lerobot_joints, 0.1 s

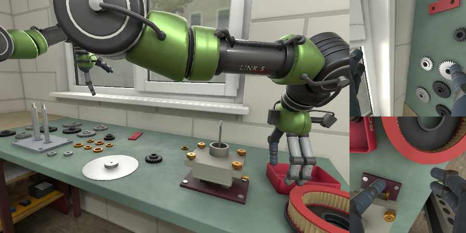R joints 58 -2 90 40 -83 95, 341 -499 116, 1 1 -100, -92 -40 -1, 68, tips 0 -43 146, 12 42 147, -12 42 147. L joints 5 2 112 -1 -111 -6, 563 260 288, 69 1 -72, -72 1 -69, 126, tips 0 75 145, 12 -74 147, -12 -74 147. Torso joints 823. Base. Camera -121 -441 315, 89 41 -21, 42 -91 2
{"right_j1.pos": 57.9, "right_j2.pos": -2.4, "right_j3.pos": 90.5, "right_j4.pos": 40.3, "right_j5.pos": -83.1, "right_j6.pos": 95.3, "right_grip.pos": 54, "right_thumb_x.pos": 0.0, "right_thumb_y.pos": -42.8, "right_thumb_z.pos": 145.5, "right_index_x.pos": 11.5, "right_index_y.pos": 42.1, "right_index_z.pos": 146.6, "right_middle_x.pos": -11.5, "right_middle_y.pos": 42.0, "right_middle_z.pos": 146.6, "left_j1.pos": 5.4, "left_j2.pos": 2.3, "left_j3.pos": 112.1, "left_j4.pos": -0.8, "left_j5.pos": -110.6, "left_j6.pos": -5.7, "left_grip.pos": 100, "left_thumb_x.pos": 0.0, "left_thumb_y.pos": 75.2, "left_thumb_z.pos": 145.4, "left_index_x.pos": 11.5, "left_index_y.pos": -74.1, "left_index_z.pos": 146.5, "left_middle_x.pos": -11.5, "left_middle_y.pos": -74.1, "left_middle_z.pos": 146.5, "t1.pos": 823.0, "forward.pos": 0.0, "left.pos": 0.0, "turn_left.pos": 0.0}

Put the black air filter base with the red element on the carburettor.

{"right_j1.pos": 63.2, "right_j2.pos": 8.3, "right_j3.pos": 74.8, "right_j4.pos": 39.7, "right_j5.pos": -88.7, "right_j6.pos": 80.7, "right_grip.pos": 54, "right_thumb_x.pos": 0.0, "right_thumb_y.pos": -43.3, "right_thumb_z.pos": 145.6, "right_index_x.pos": 11.5, "right_index_y.pos": 42.0, "right_index_z.pos": 146.7, "right_middle_x.pos": -11.5, "right_middle_y.pos": 42.4, "right_middle_z.pos": 146.7, "left_j1.pos": 5.4, "left_j2.pos": 2.2, "left_j3.pos": 112.2, "left_j4.pos": -0.8, "left_j5.pos": -110.6, "left_j6.pos": -5.7, "left_grip.pos": 100, "left_thumb_x.pos": 0.0, "left_thumb_y.pos": 75.2, "left_thumb_z.pos": 145.4, "left_index_x.pos": 11.5, "left_index_y.pos": -74.1, "left_index_z.pos": 146.5, "left_middle_x.pos": -11.5, "left_middle_y.pos": -74.1, "left_middle_z.pos": 146.5, "t1.pos": 823.0, "forward.pos": 0.0, "left.pos": 0.2, "turn_left.pos": 0.0}
